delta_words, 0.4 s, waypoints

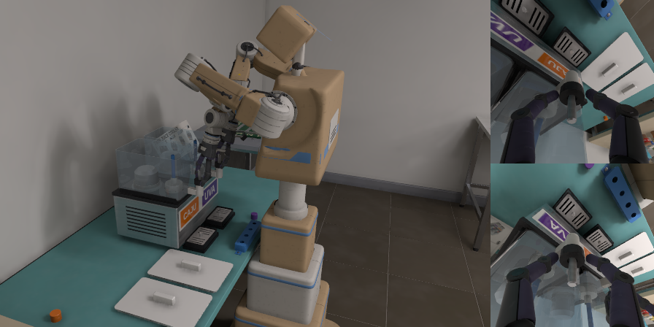R -89 600 1511, -26 96 -11, 40 0 -92, 43, tips 0 -30 146, 0 29 146. L -151 600 1338, -25 96 -10, 40 0 -92, 42, tips 0 30 145, 0 -29 146. Base. Camera 868, 1 37 93, 100 -3 0

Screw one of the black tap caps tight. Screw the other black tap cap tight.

R away 1 tipaway 0 close 5t500505500i500496500 L left 1 tipaway 0 close 5t500496500i500504500 B500500500
